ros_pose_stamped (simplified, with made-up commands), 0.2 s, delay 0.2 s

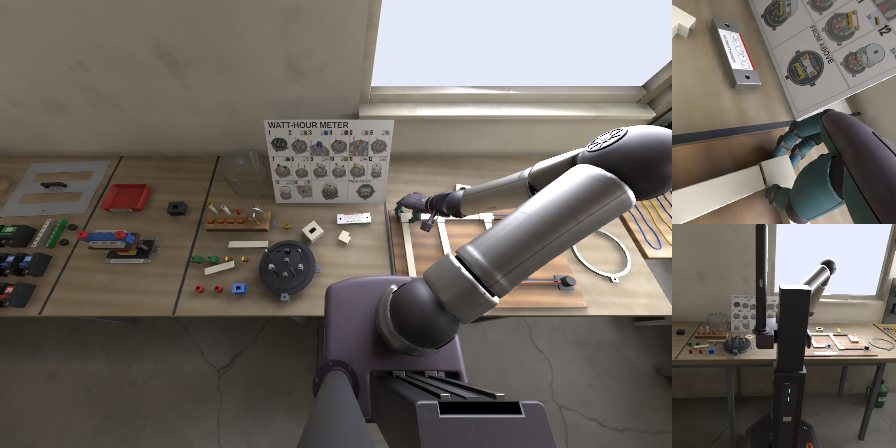R 429 -101 878, 1 0 -100, 70 71 1, 24, tips 15 26 124, 25 66 124, 3 65 124, -10 43 56, -22 42 51. Base. Head 0 63. Camera 1 152 1659, 46 0 -89, 0 -100 0
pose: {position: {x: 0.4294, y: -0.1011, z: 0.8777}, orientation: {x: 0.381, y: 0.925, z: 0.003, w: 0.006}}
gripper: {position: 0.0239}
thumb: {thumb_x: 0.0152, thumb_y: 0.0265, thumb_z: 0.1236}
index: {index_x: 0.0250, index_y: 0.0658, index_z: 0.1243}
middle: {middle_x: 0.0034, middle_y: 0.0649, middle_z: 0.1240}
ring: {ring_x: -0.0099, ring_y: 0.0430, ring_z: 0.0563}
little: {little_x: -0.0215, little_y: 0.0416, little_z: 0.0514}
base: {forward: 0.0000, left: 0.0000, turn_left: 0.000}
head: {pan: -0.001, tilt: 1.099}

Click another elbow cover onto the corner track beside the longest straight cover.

pose: {position: {x: 0.4301, y: -0.1008, z: 0.8790}, orientation: {x: 0.380, y: 0.925, z: 0.001, w: 0.002}}
gripper: {position: 0.0241}
thumb: {thumb_x: 0.0154, thumb_y: 0.0242, thumb_z: 0.1237}
index: {index_x: 0.0249, index_y: 0.0681, index_z: 0.1247}
middle: {middle_x: 0.0035, middle_y: 0.0673, middle_z: 0.1244}
ring: {ring_x: -0.0100, ring_y: 0.0427, ring_z: 0.0559}
little: {little_x: -0.0218, little_y: 0.0415, little_z: 0.0519}
base: {forward: 0.0001, left: 0.0000, turn_left: 0.000}
head: {pan: -0.001, tilt: 1.097}
